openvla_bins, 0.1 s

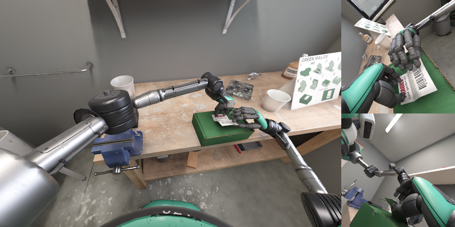R 281 38 498, -96 15 25, -27 -74 -61, 15, tips 15 34 125, 23 64 125, 5 64 125, -12 69 122, -28 71 109. L 248 3 567, -1 66 75, -95 22 -20, 25, tips 14 -27 125, 21 -68 125, 4 -67 125, -13 -68 121, -28 -70 109. Base. Head 4 43. Camera 501, 0 -69 -72

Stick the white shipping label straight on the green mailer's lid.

128 128 128 128 128 128 39 128 128 128 128 128 128 128 128 128 128 128 128 128 128 128 128 128 128 128 128 128 71 128 128 128 128 128 128 128 128 128 128 128 128 128 128 128 128 128 128 128 128
